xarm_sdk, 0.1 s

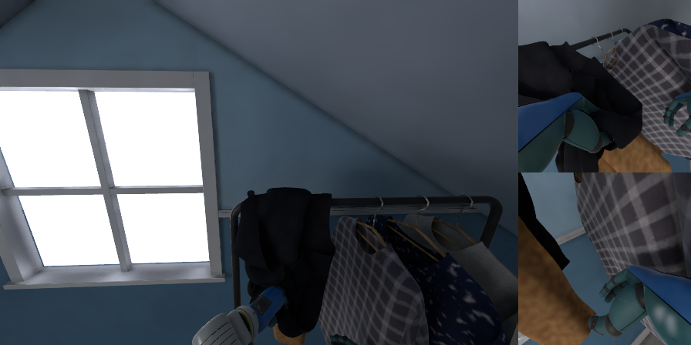R 512 -245 1051, 69 63 -37, 68 -74 1, 37, tips 15 21 124, 21 73 125, 4 73 125. L 504 -82 1218, 40 -35 -85, -63 57 -53, 2, tips 16 -41 123, 22 -57 127, 4 -59 123. Base. Head -3 14. Camera 146 -6 1704, 97 -5 -25, -5 -100 0
right.set_servo_cartesian([511.9, -244.9, 1051.2, 179.1, -68.4, 43.5])
right.set_gripper_position(326)
right.move_thumb(15.1, 20.9, 124.3)
right.move_index(20.9, 72.7, 125.2)
right.move_middle(4.1, 72.8, 125.4)
left.set_servo_cartesian([504.1, -82.3, 1217.5, -148.0, 0.1, -131.7])
left.set_gripper_position(19)
left.move_thumb(15.9, -41.1, 123.3)
left.move_index(22.1, -57.2, 126.9)
left.move_middle(4.3, -59.3, 123.0)
base.move(0.0, 0.0, 0.0)
head.move(-3.0, 14.3)

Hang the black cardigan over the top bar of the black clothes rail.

right.set_servo_cartesian([512.0, -244.8, 1051.1, 179.0, -68.4, 43.5])
right.set_gripper_position(325)
right.move_thumb(15.0, 21.0, 124.3)
right.move_index(21.0, 73.4, 125.0)
right.move_middle(4.1, 72.7, 125.5)
left.set_servo_cartesian([504.0, -82.5, 1216.7, -148.2, 0.0, -131.8])
left.set_gripper_position(0)
left.move_thumb(16.9, -49.1, 117.8)
left.move_index(20.6, -49.2, 121.9)
left.move_middle(4.3, -64.8, 123.5)
